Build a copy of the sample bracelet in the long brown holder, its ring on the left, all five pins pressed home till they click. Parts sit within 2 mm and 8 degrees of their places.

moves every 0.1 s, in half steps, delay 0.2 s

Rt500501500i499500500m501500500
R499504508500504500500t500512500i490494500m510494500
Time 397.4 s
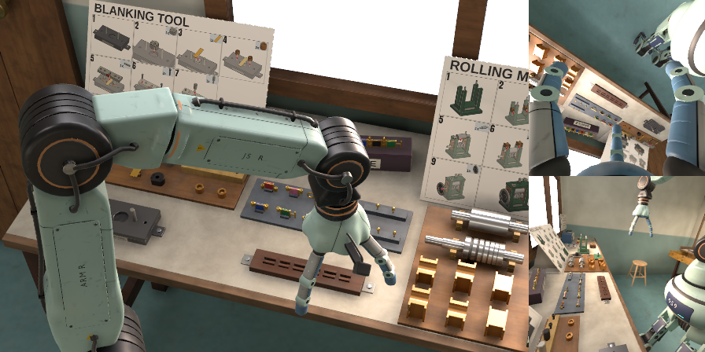C547 R514766450501600500402501518142t500418647i571541647m429541647e434675432

R500508518500508500500
R499516533500514500500t500511499i491495499m509495499
R499522544500522500500t500507499i491495499m509495499
R498522549500524500500t500506500i490495500m510495500
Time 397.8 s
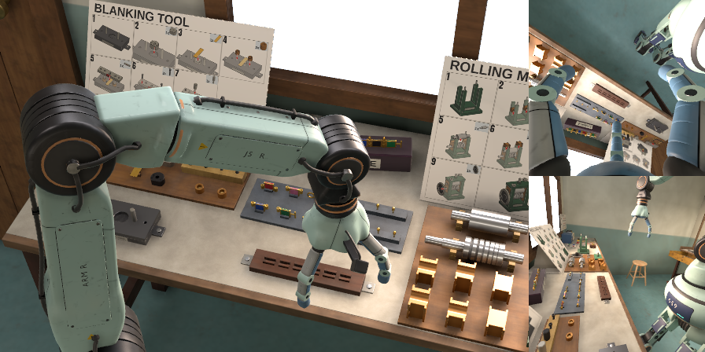C547 R514767453501600500402501522126t500429647i561535647m439535647e434675432

R498522549500524500500t500505500i490494500m510494500
R498524549500524500500t500506500i489494500m511494500
R498524549501524499500t500507500i490494500m510494500
R498524549501524499500t500508500i490494500m510494500
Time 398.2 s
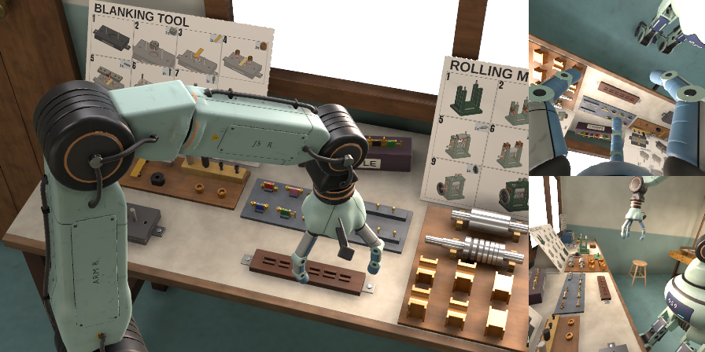C547 R514773465501600499409501541101t500438647i549528647m451528647e440676435

R498524549501524501500t500508500i490494500m510494500
R500524551501524501500t500508500i490494500m510494500
R500524551501524499500t500509500i490494500m510494500
R498524549501524499500t500510500i490494500m510494500
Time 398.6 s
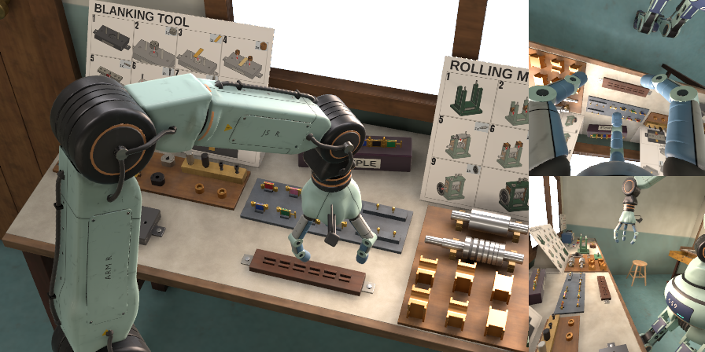C547 R514778475500600499417501555080t500446646i539522647m461522647e444677438

R498524549500524500500t500512500i489494500m511494500
R500524551500524500500t500512500i489494500m511494500
R500524551503524500500t500512500i489494500m511494500
R498524549503524500500t500512500i489494500m511494500
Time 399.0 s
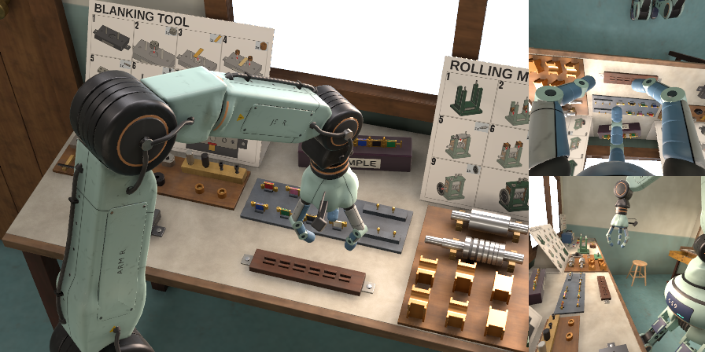C547 R514784487501600499430501571049t500461647i525515647m475515647e450681445

R497524551500524500500t500512500i491494500m509495500
R498524549500524500500t500512500i495497500m505497500
R500524551500524500500t500512500i497498500m503498500
R500524551501524499500t500503498i494496497m506496497
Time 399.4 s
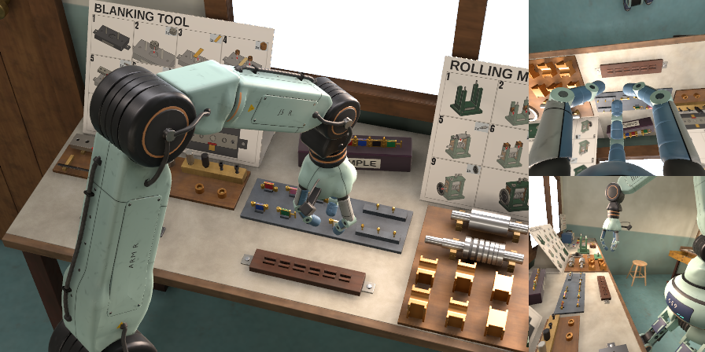C547 R513789498500600499444501583023t500476647i515508647m485509647e455684451

R498524549501524499500t500512494i482489489m518489489
R498524549501524501500t500504498i494497497m506497497
R498524549501524501500t500514495i486493492m513492492
R500524551501524499500t500519490i478489482m522489482
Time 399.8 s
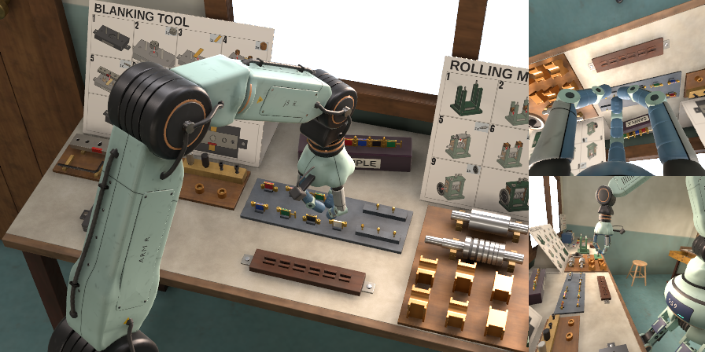C547 R513794510500600499460501592001t500487643i506501642m494502642e459689458

R498524552501524499500t500497504i507506504m493505504
R498524549500524500500
R498524549500524500500
R500524551501524499500
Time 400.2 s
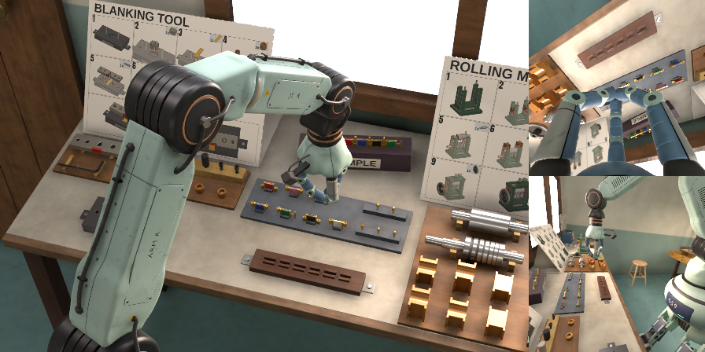C547 R513799521500600499478501598005t500488645i509505644m491504645e462694466

R500524551501524499500t500499500
R498524549500524500500
R498524549500524500500
R498524549501524499500
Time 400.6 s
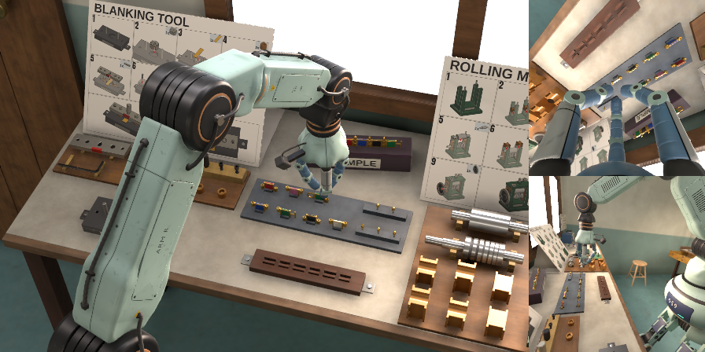C547 R513805532500600499496501600014t500485647i513508646m487507646e465701473

R498524549503524500500
R498524549501526501500
R500524548500528500500
R500524543501526499500
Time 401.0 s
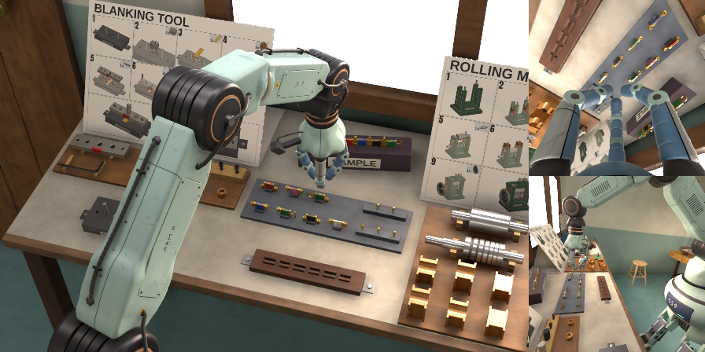C547 R513810543499600499515501599014t500485647i513508646m487507646e468709480

R499522533501522499500
R500524524501514499500
R500528521
R499532517
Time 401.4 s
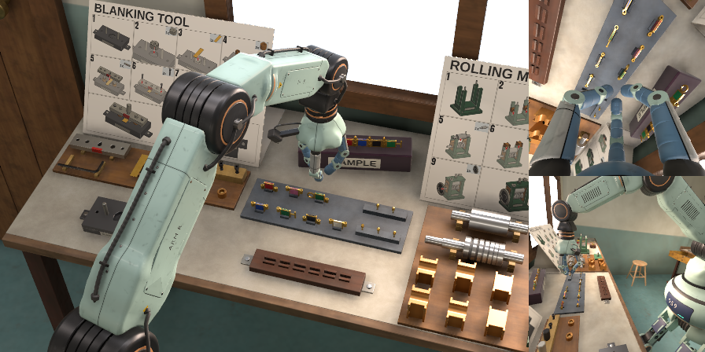C547 R513815550500600499531501595014t500485647i513508646m487507646e469716485

R498532513
R500534506
R500536503
R500534500
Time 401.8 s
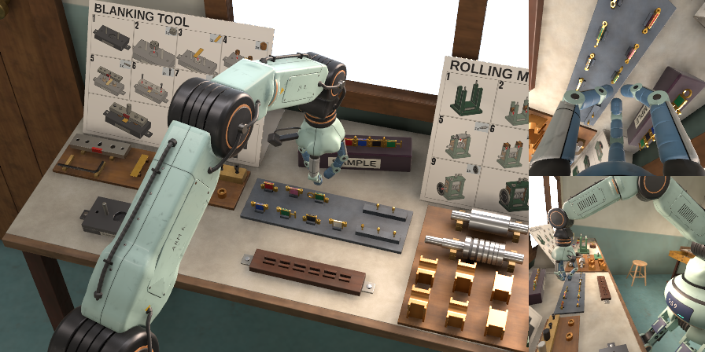C547 R513821553500600499531501595014t500485647i513508646m487507646e470720488

R499526499
R500518500
R500510500
hold
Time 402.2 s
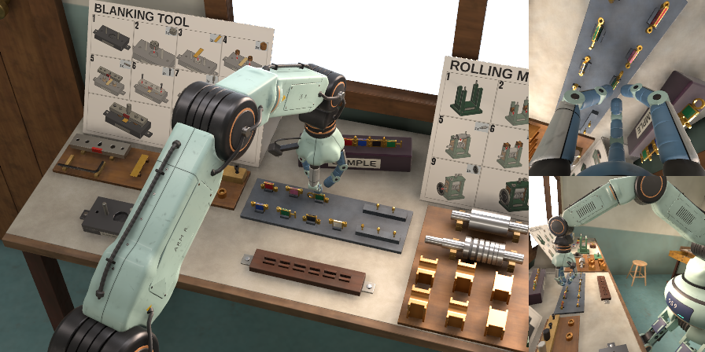C547 R513828553500600499531500595014t500485647i513508646m487507646e471724490

hold
hold
R500508497500502500500
R500516497500504500500
R501520499
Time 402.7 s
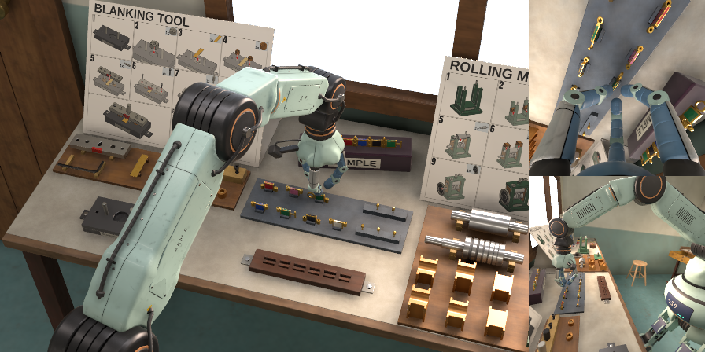C547 R513829553500600499532500595014t500485647i513508646m487507646e471725490

R500520500500502500500t500505500i496497500m504498500
R500518500
R499516499t500505500i496497500m505498500
R500510500t500500499m501500500
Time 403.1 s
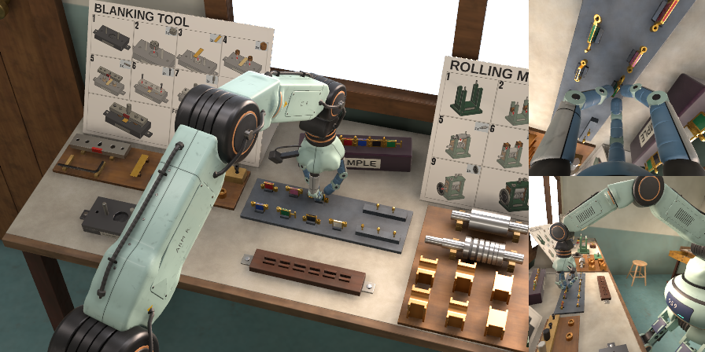C547 R513833553500600499533501594009t500488647i511506647m489506647e472727491

R500504500t500506497i493496496m506495496
Rt500512493i487491491m513491491
Rt500517491i482489487m518488487
hold
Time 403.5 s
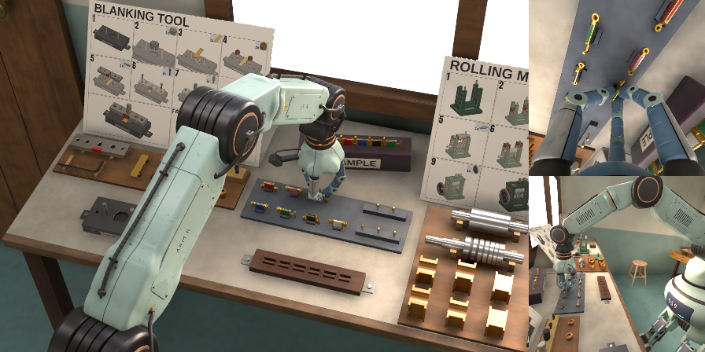C547 R513835553500600499533501594002t500489646i506505645m493505645e472727491

hold
R500486500
R499474499
R492464485
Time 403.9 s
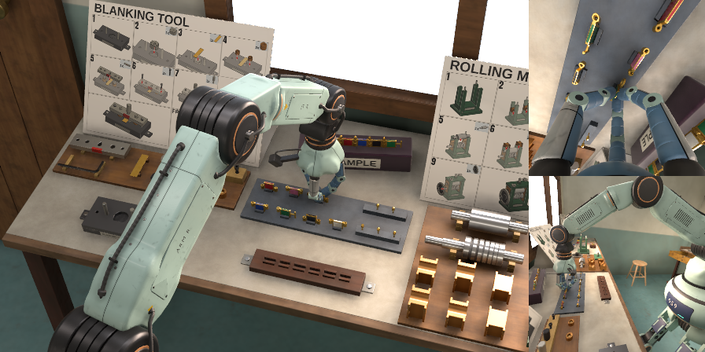C547 R513834553500600499533501594001t500490646i505505645m494505645e472727491

R482460471
R466468447499498501500
R451486426496496501500
R446496415494498502500
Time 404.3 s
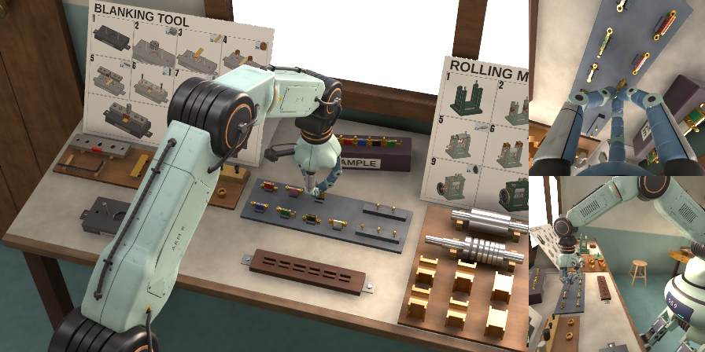C547 R509826546500600499533501594000t500490646i505505645m494505645e468717486

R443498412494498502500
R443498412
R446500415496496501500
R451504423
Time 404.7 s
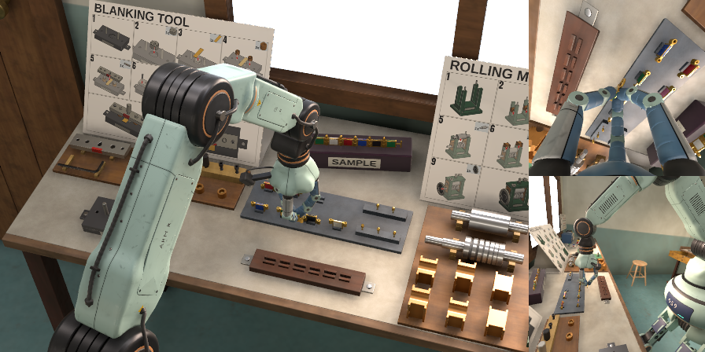C547 R496826528499600497531503595000t500490646i505505645m494505645e461703477

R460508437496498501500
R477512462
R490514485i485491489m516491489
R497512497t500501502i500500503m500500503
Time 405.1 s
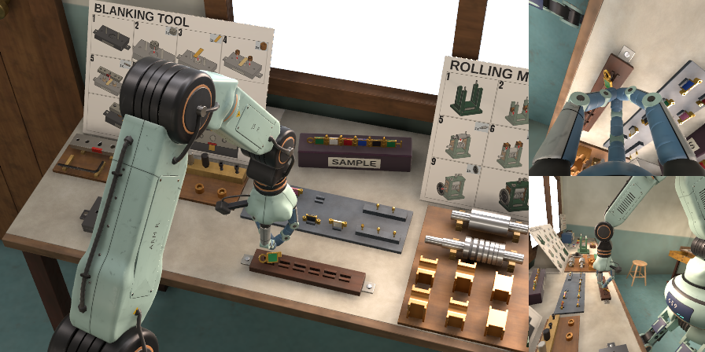C547 R488827514499600495529505596000t500493645i505503644m494503644e458697473

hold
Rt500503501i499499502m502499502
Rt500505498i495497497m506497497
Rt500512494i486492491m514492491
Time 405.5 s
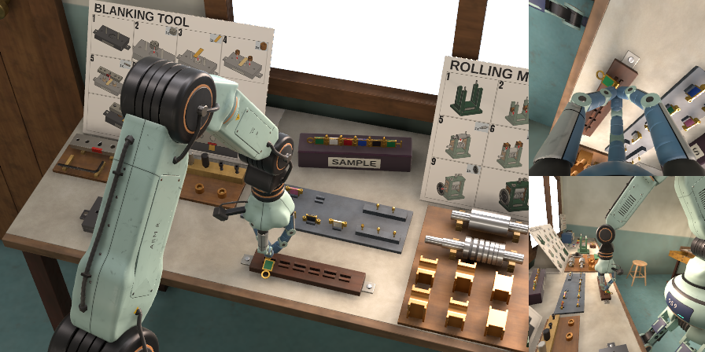C547 R487829514499600494529506595000t500492648i506504647m494504647e458698473

Rt500518490i479488485m521488485
Rt500518489i478488484m522488484
hold
Rt500516490i482489487m518490487
Rt500511494i484490489m516490489
Rt500489504i505502502m495502502
Rt500456508i532518508m469518508
Rt500433502i555532504m447531504
Rt500440496i553531500m448531500
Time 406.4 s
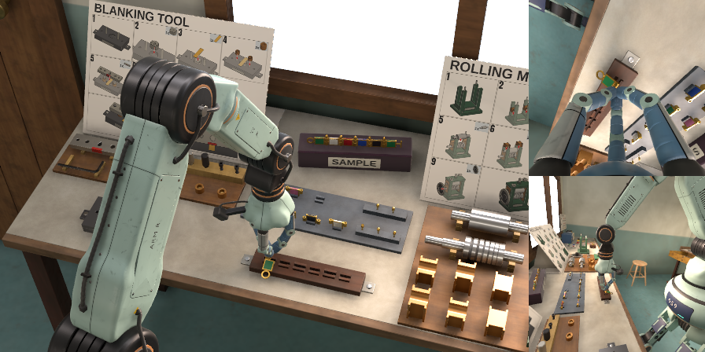C547 R487829514499600494529506595014t500481651i512506649m488506650e458698473

Rt500465493m464521495
Rt500486495i521513493m477513493
Rt500495498
Rt500497499
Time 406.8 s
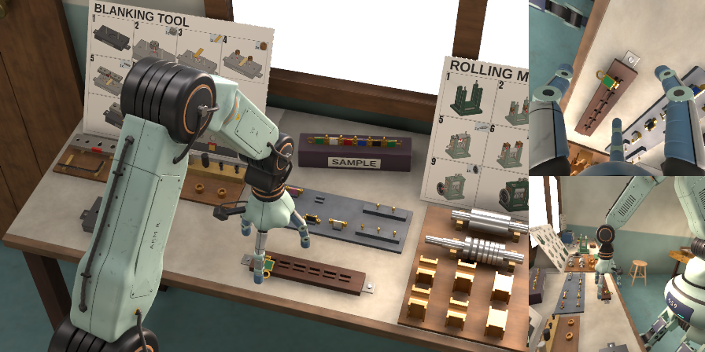C547 R487829514499600494529506595130t500422648i562535651m438536651e458698473

hold
Rt500504500i496497499m504498499
Rt500514500i490494500m510494500
Rt500512500
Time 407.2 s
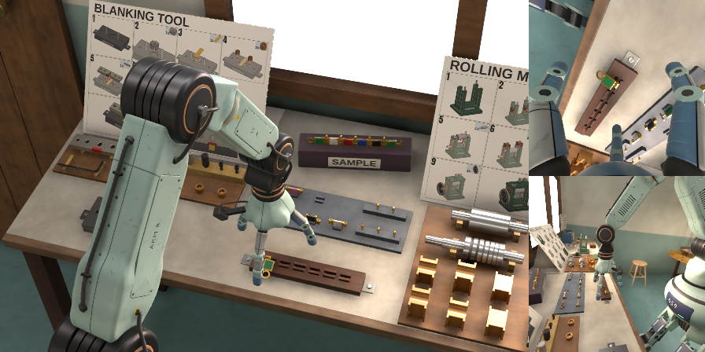C547 R487829514499600494529506595142t500419647i570541647m429541647e458698473

Rt500509499i491495499m509495499
Rt500505499i491495499m509495499
Rt500504500i491494500m509495500
Rt500505500i490494500m510494500
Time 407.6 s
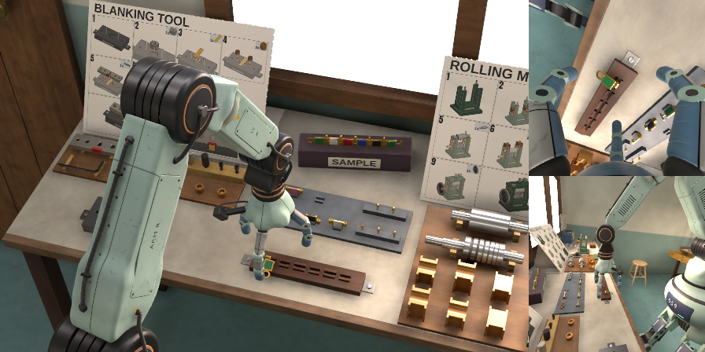C547 R487829514499600494529506595116t500433647i557533647m443533647e458698473

Rt500507500i489494500m511494500
Rt500508500i490494500m510494500
Rt500508500i489494499m510494500
Rt500508500i490494495m511494495
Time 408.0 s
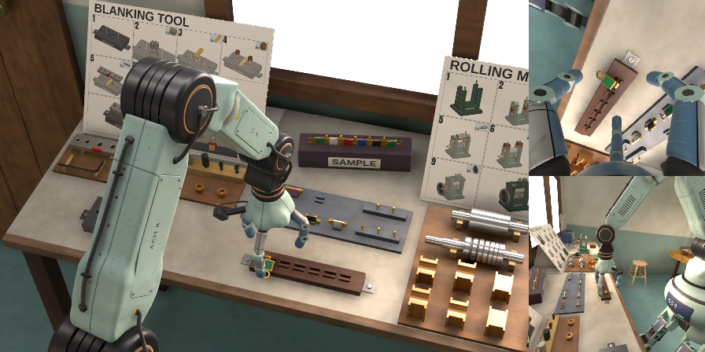C547 R487829514499600494529506595092t500441647i545526646m455526647e458698473

Rt500508500i490494491m511494492
Rt500509500i488493488m512494487
Rt500511496i490494490m510494490
Rt500512492i490494494m509495493
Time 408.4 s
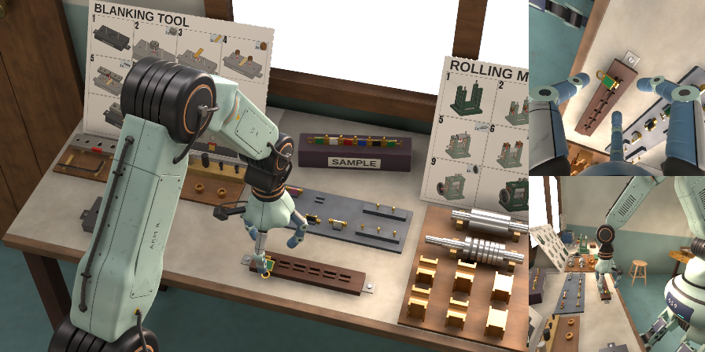C547 R487829514499600494529506595065t500451647i531518638m469518639e458698473

Rt500512489i492495498m508495498
Rt500512490i495497500m505497500
Rt500510493i497498500m504498500
Rt500508497
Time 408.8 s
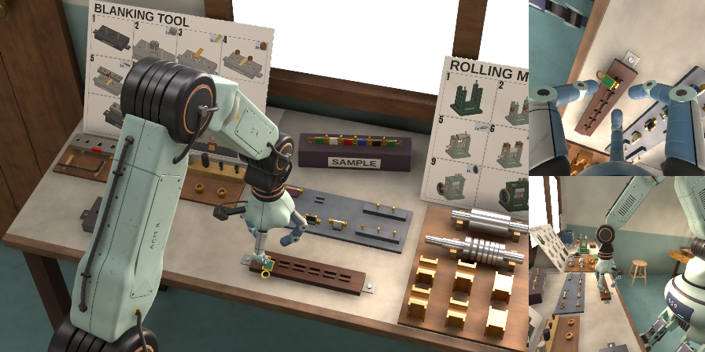C547 R487829514499600494529506595041t500465638i522512633m478513633e458698473

Rt500506499
Rt500505500
Rt500494502i497499499m502498499
Rt500502500i499500500m500499500
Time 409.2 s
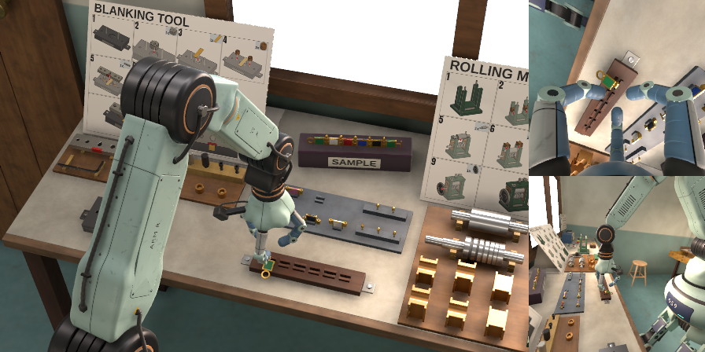C547 R487829514499600494529506595031t500475633i520511633m480512633e458698473

hold
Ri501501500m499501500
hold
hold
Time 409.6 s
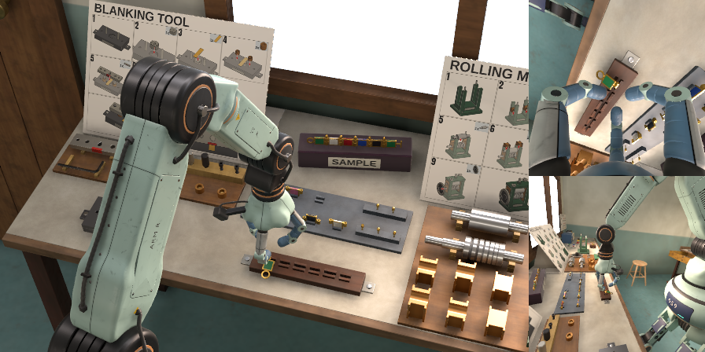C547 R487829514499600494529506595029t500477633i519511632m481511632e458698473

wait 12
R500500497501494499500
R499498496503486497500
R498498494506478495500
R497498497507472493500
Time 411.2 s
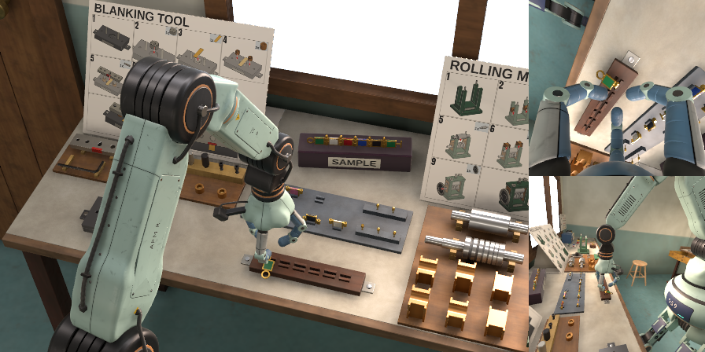C547 R487829514499600495528505596029t500477633i519512632m480511632e458698473

R497500497507468493500
R499500496507468493500
R499500496507468493500
R500500497507468493500
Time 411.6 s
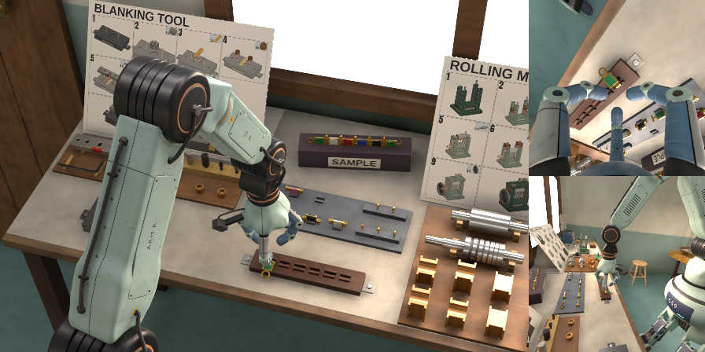C547 R487829513505600501505499600029t500477633i519512632m480511632e456695470

R499500496507468493500
R499500496507468493500
R499498496507468493500
R499500496507468493500
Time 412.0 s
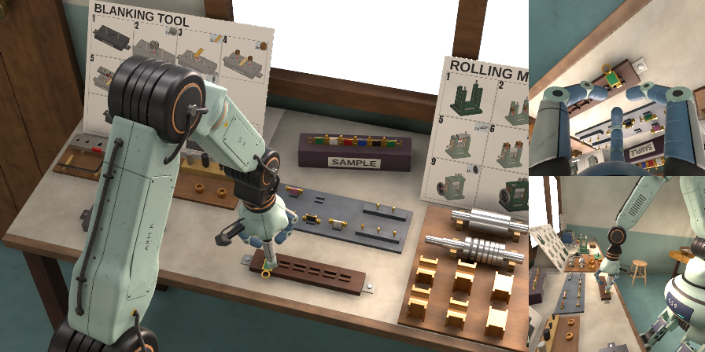C547 R487829512509599508480494598029t500477633i519512632m480511632e455693468

R499500496507468493500
R500500497509468495500
R500502497509468495500
R500502497507468493500
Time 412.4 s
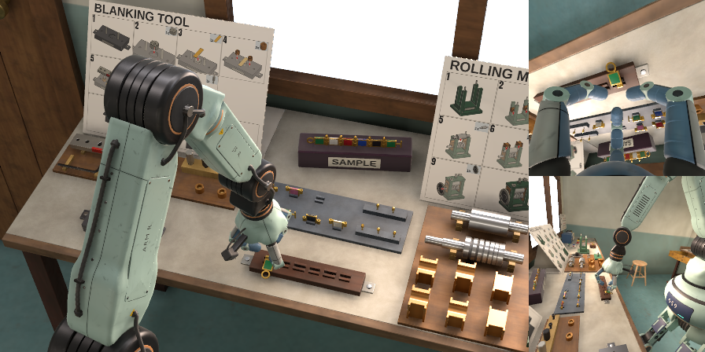C547 R487829512511598516457490590029t500477633i519512632m480511632e454692466

R499500496507468493500
R499502496507470493500
R499508496504482496500
R500512497
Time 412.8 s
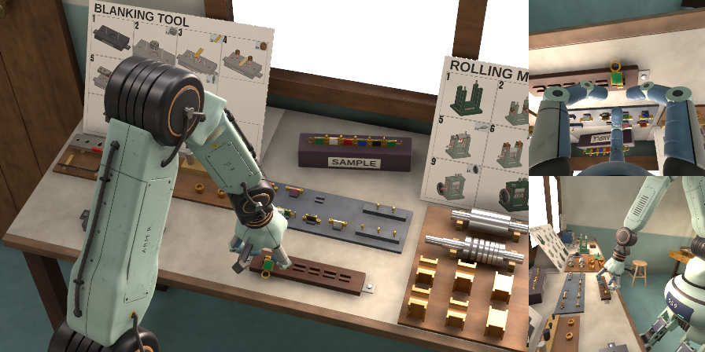C547 R486829511510596525437487576029t500477633i519512632m480511632e455691465

hold
R500502500
hold
hold
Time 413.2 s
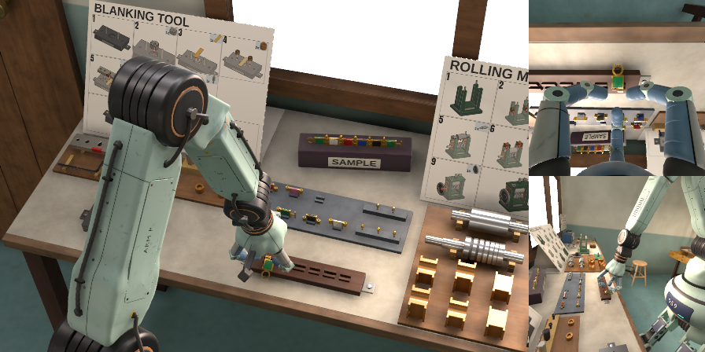C547 R486830511510596526432487573029t500477633i519512632m480511632e456692466

hold
R499504501496498501500
R499510501491498502500
R500512503490500504500
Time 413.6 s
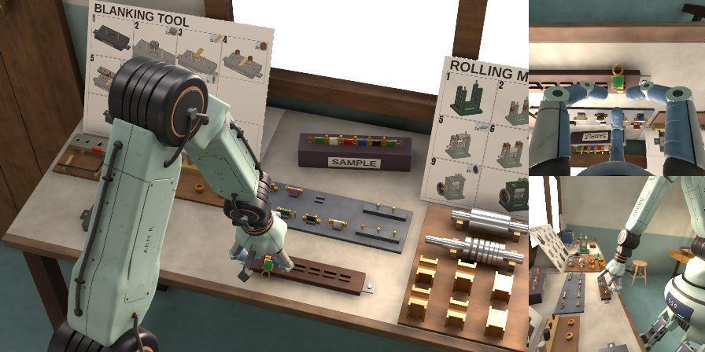C547 R486831511510596525432488572029t500477633i519512632m480511632e456692466

R501514501490500504500
R500514500493500501500
R500512500
R500508500
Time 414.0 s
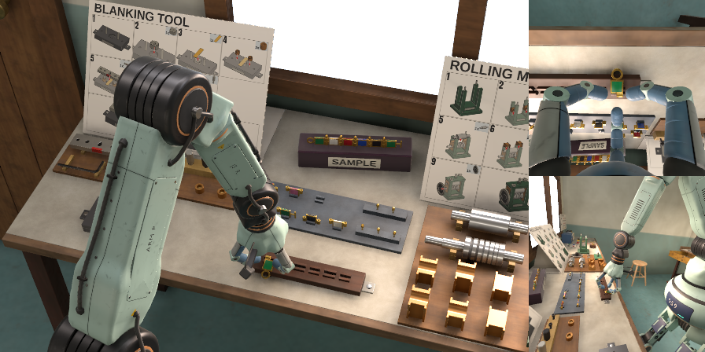C547 R486834511508598519432491573029t500477633i519512632m480511632e457695469

hold
hold
hold
R500502500
R500508500
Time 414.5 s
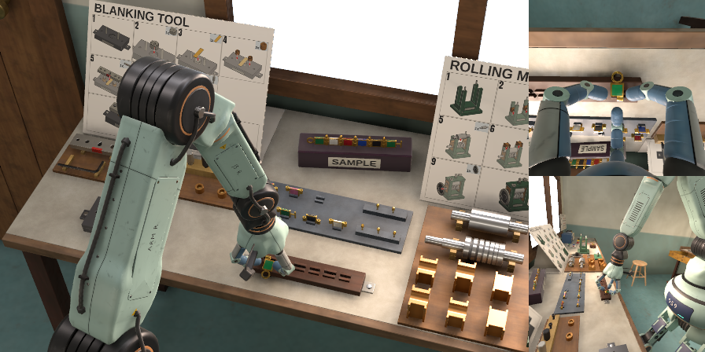C547 R486835511508598519432492573029t500477633i519512632m480511632e458695470

R500510500
R500512500
R500510500
R500506500
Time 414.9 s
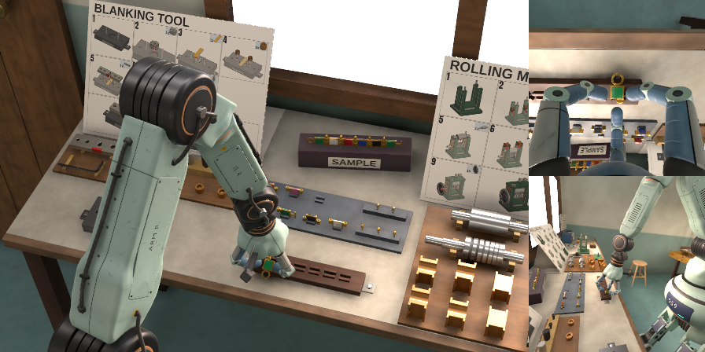C547 R486837511508598519432492573029t500477633i519512632m480511632e458697471

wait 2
Rt500501499i499499500m501500500
Rt500505499i496497500m504498500
Rt500505500
Ri496498500m504497500
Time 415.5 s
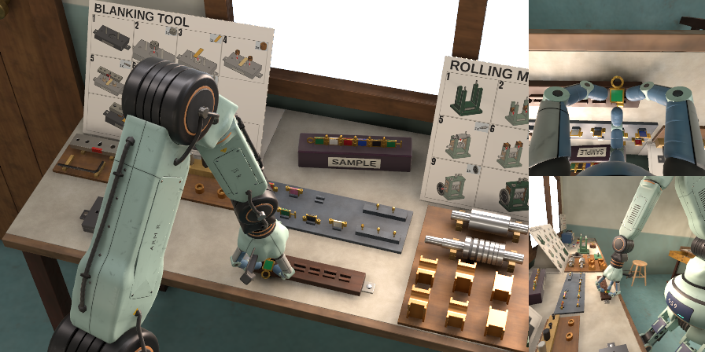C547 R486838511508598519432492573029t500477633i519511632m480512632e459697472

Rt500498500i500500501m504497500
Rt500499500i499499500m500499500
Rt500502498i497498497m502499498
Rt500504498i495497496m503498497
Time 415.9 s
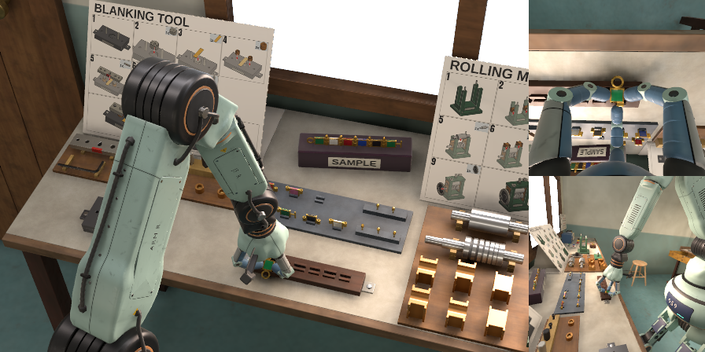C547 R486837511508598519432492573022t500480633i517510633m485509633e459697472

Ri496497497m503499498
Rt500503499i498497499m501500500
hold
hold
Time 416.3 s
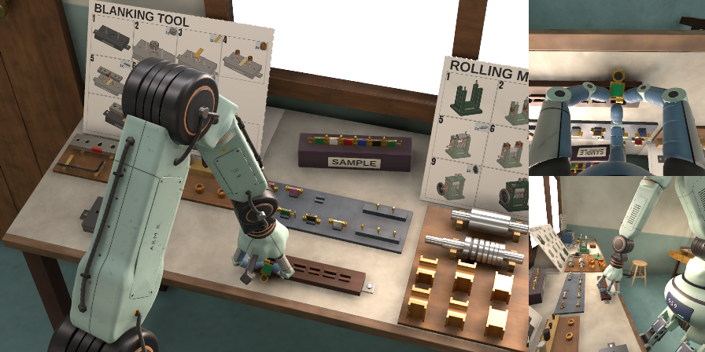C547 R486838511508598519432492573019t500481632i515511632m487507630e459697472

Rt500502499
hold
hold
R500492500
R500484500
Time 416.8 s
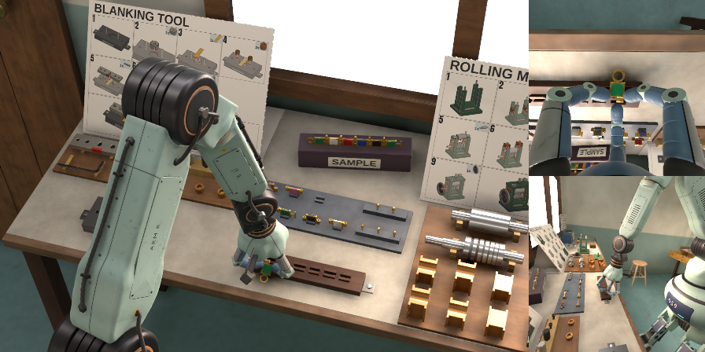C547 R486838511508598519432492573019t500481633i515511633m487508631e459697472

R499482499
R499484499499500501500
R500490500
hold
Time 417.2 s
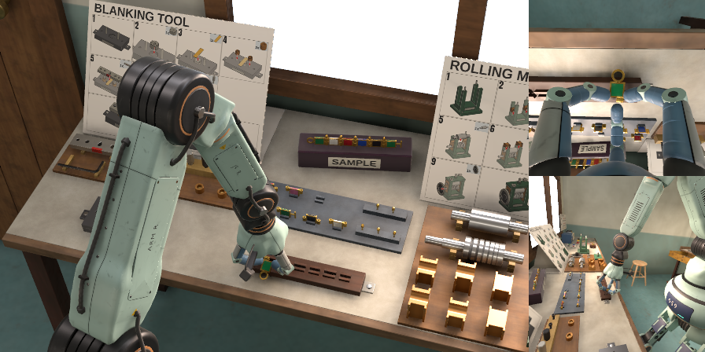C547 R486834511508598518432492573019t500481633i515510633m487508631e457695469

hold
R501498499500506500500
R502498496499514501500
R500498497498524504500
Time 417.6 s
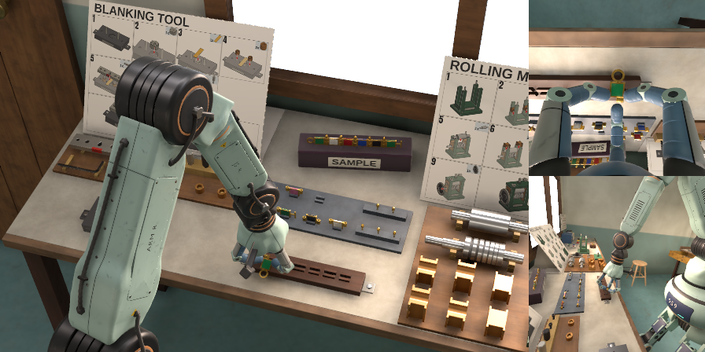C547 R486833511508598518433492574019t500481633i515510633m487508631e457694469

R499500499498532504500
R500500500498534504500
R500500500498534504500i499496498
R501500499498536504500
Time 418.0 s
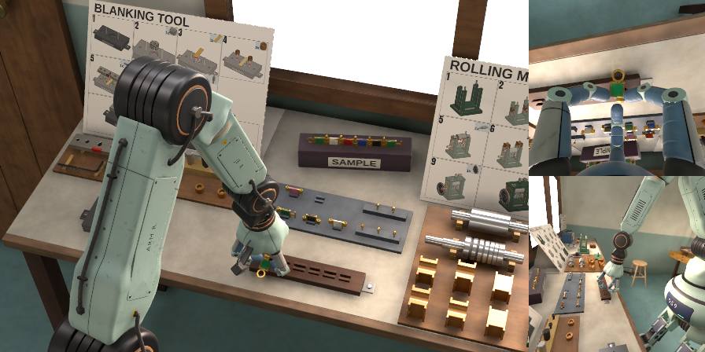C547 R486833510508599515451491587019t500481633i515510633m487508631e457694469

R500500497498536504500
R499500499497534505500
R500500500497534505500
R501500499498534504500
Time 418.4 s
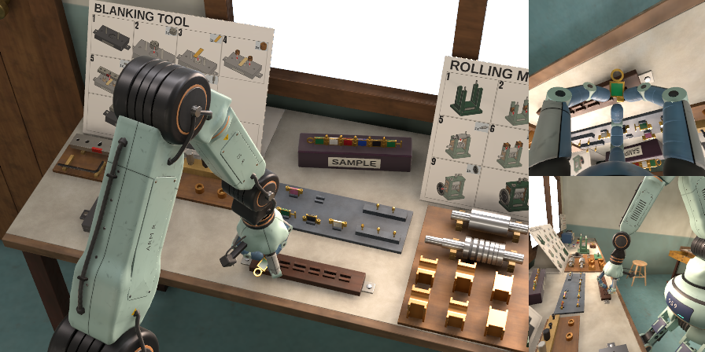C547 R486833510509599512473491596020t500481633i516510633m487508631e456695470

R501498499498534504500
R501498499498534504500
R500500497497536505500
R500500497497536505500
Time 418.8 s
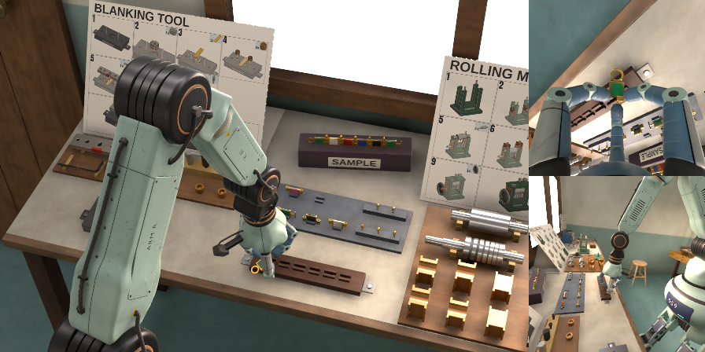C547 R487833509507599508502492600020t500481633i516510633m487508631e457695470

R501500499498534504500
R501500499498534504500
R501500499498536504500
R500500500498536504500
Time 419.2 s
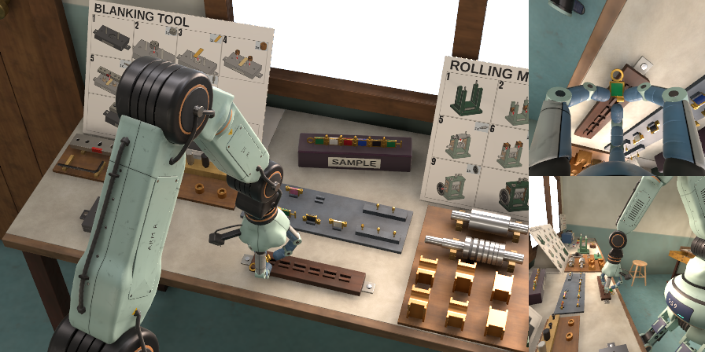C547 R487833509505600505529494596020t500481633i516510633m487508631e457696471

R500500500497534505500
R500500497497534505500
R501502499498536504500
R500502497498536504500
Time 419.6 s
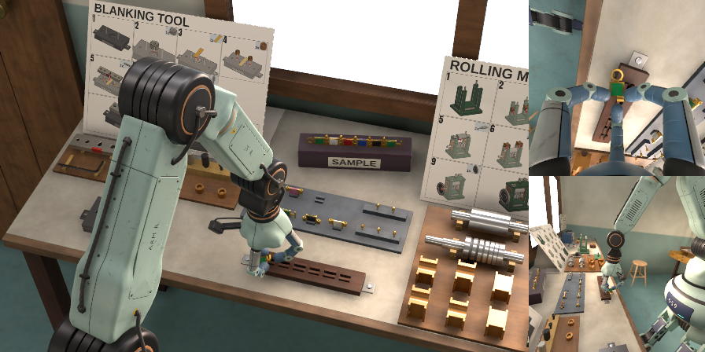C547 R487833508502600502553497585020t500481633i516510633m487508631e458696471

R500502500498532504500
R500504500497520503500
R500508497
R500508497
